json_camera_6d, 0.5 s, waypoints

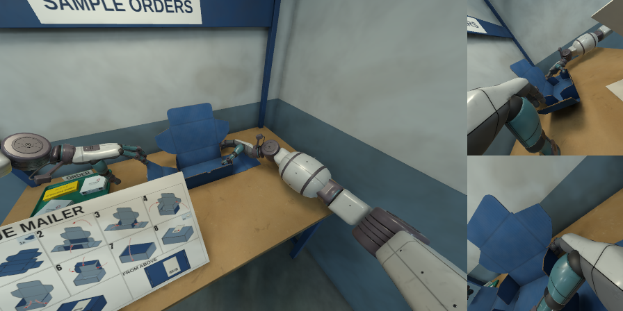R -64 -5 786, -91 41 -3, -25 -51 82, 119, tips 25 -19 148, 30 140 146, 6 140 147. L -405 58 610, 25 59 77, -72 64 -26, 100, tips 22 2 154, 29 -118 155, 6 -119 154. Base. Head 3 40. Camera 567, 0 -77 -64
{"right": {"position": [-0.064, -0.005, 0.786], "rotation": [-0.321, -0.755, -0.572, -0.255, -0.513, 0.820], "gripper": 0.119, "thumb": [0.025, -0.019, 0.148], "index": [0.030, 0.140, 0.146], "middle": [0.006, 0.140, 0.147]}, "left": {"position": [-0.405, 0.058, 0.610], "rotation": [0.645, 0.493, -0.584, -0.724, 0.640, -0.259], "gripper": 0.100, "thumb": [0.022, 0.002, 0.154], "index": [0.029, -0.118, 0.155], "middle": [0.006, -0.119, 0.154]}, "base": [0.000, 0.000, 0.000], "head": [0.051, 0.698]}

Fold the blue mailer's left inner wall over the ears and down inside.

{"right": {"position": [-0.063, -0.003, 0.787], "rotation": [-0.312, -0.753, -0.580, -0.253, -0.522, 0.814], "gripper": 0.119, "thumb": [0.021, -0.023, 0.147], "index": [0.030, 0.140, 0.147], "middle": [0.006, 0.140, 0.148]}, "left": {"position": [-0.361, 0.106, 0.548], "rotation": [0.410, 0.448, -0.794, -0.893, 0.374, -0.250], "gripper": 0.100, "thumb": [0.022, 0.002, 0.154], "index": [0.029, -0.118, 0.155], "middle": [0.006, -0.119, 0.155]}, "base": [0.000, 0.000, 0.000], "head": [0.051, 0.698]}
